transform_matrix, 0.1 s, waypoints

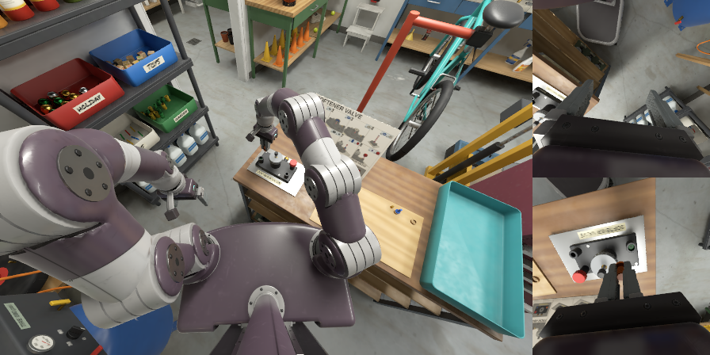R 541 -14 182, -1 -1 -100, 57 82 -1, 13. L 236 249 280, 0 0 -100, 0 100 0, 94. Base. Camera 7 -1 855, 48 -2 -88, -3 -100 0
right matrix: -0.823 0.567 -0.013 0.541 0.568 0.823 -0.005 -0.014 0.007 -0.011 -1.000 0.182; gripper: 0.013
left matrix: -1.000 0.000 0.000 0.236 0.000 1.000 0.000 0.249 0.000 0.000 -1.000 0.280; gripper: 0.094
base: 0.000 0.000 0.000

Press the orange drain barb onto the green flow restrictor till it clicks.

right matrix: -0.820 0.573 -0.002 0.553 0.573 0.820 0.004 0.011 0.004 0.002 -1.000 0.128; gripper: 0.000
left matrix: -1.000 0.000 0.000 0.236 0.000 1.000 -0.001 0.248 0.000 -0.001 -1.000 0.280
